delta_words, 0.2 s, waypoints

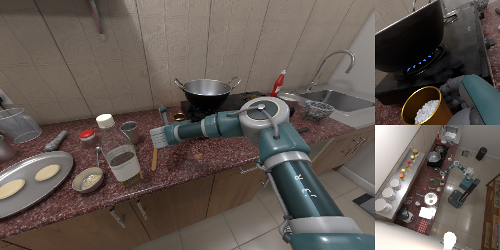R -40 376 547, -23 46 86, 97 2 25, 75, tips 15 1 124, 21 92 125, 3 91 125, -12 93 121, -28 94 107. Base. Head 2 35. Camera 1295, 0 58 82, 100 0 0

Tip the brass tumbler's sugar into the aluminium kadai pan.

R right 1 up 1 tipaway 0 close 1t500501500i500498500m501500500r500498500l500501500 B500500500
